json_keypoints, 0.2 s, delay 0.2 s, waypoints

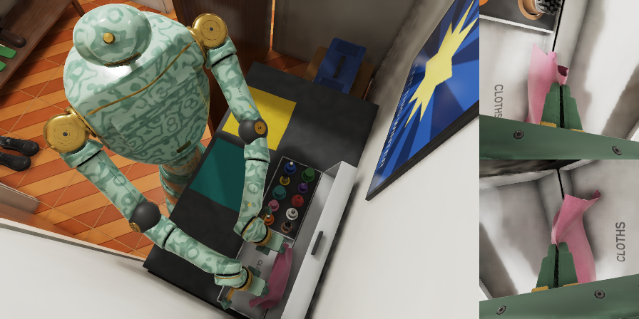R 677 -97 131, 51 23 -83, -76 -34 -56, 2. L 617 31 131, 50 23 -83, 76 35 55, 2. Base. Camera 657 -117 1299, -30 20 -93, 65 76 -5
{"right": {"points": [615.6, -125.0, 230.4, 684.9, -93.4, 137.0, 668.2, -101.0, 124.6]}, "left": {"points": [556.2, 3.7, 231.1, 625.0, 34.6, 137.1, 608.5, 27.0, 125.1]}, "base": [0.0, 0.0, 0.000]}

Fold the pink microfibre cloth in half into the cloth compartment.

{"right": {"points": [587.4, -139.1, 207.9, 657.1, -107.4, 114.9, 639.7, -115.2, 102.0]}, "left": {"points": [528.5, -8.2, 207.1, 597.7, 23.2, 113.5, 580.4, 15.3, 100.9]}, "base": [0.0, 0.0, -0.001]}
